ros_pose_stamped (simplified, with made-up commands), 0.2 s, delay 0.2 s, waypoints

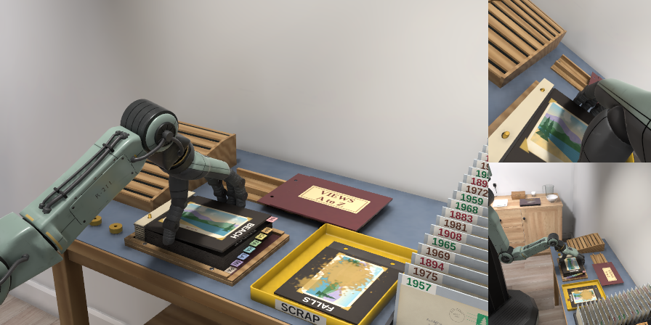R 493 318 45, 4 0 -100, 70 71 3, 115, tips 20 -28 139, 27 137 142, 6 137 143, -16 137 140. Base. Camera 394 -822 666, 14 90 -41, 99 -17 -2
pose: {position: {x: 0.4933, y: 0.3182, z: 0.0447}, orientation: {x: 0.378, y: 0.926, z: 0.007, w: 0.016}}
gripper: {position: 0.1152}
thumb: {thumb_x: 0.0199, thumb_y: -0.0284, thumb_z: 0.1387}
index: {index_x: 0.0274, index_y: 0.1367, index_z: 0.1424}
middle: {middle_x: 0.0060, middle_y: 0.1371, middle_z: 0.1430}
ring: {ring_x: -0.0158, ring_y: 0.1366, ring_z: 0.1396}
base: {forward: 0.0000, left: 0.0000, turn_left: 0.000}

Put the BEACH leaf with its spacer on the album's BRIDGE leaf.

pose: {position: {x: 0.4947, y: 0.3172, z: 0.0440}, orientation: {x: 0.382, y: 0.924, z: -0.007, w: 0.017}}
thumb: {thumb_x: 0.0177, thumb_y: -0.0256, thumb_z: 0.1395}
index: {index_x: 0.0271, index_y: 0.1273, index_z: 0.1460}
middle: {middle_x: 0.0063, middle_y: 0.1340, middle_z: 0.1438}
ring: {ring_x: -0.0157, ring_y: 0.1322, ring_z: 0.1411}
